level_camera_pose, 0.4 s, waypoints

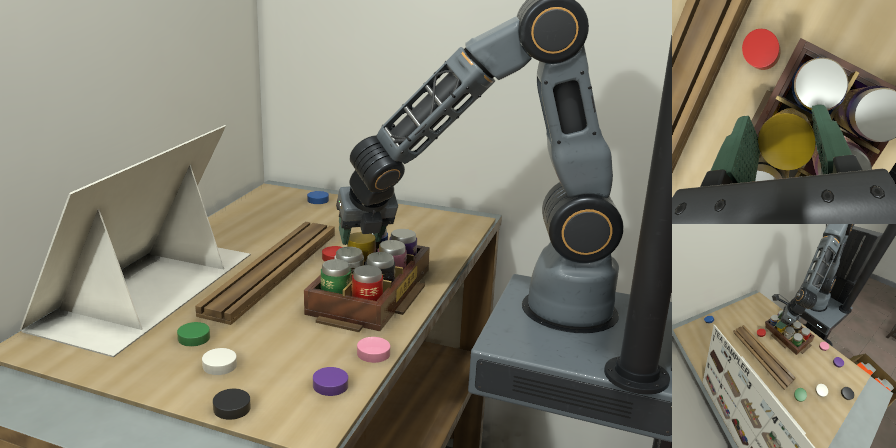R 43 537 1284, -12 85 52, 98 1 22, 51. Base. Camera 1444, 0 38 93, 100 0 0
R511634571488585552598501522051 B500500500

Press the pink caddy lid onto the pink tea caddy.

R511633571488585551598501522066
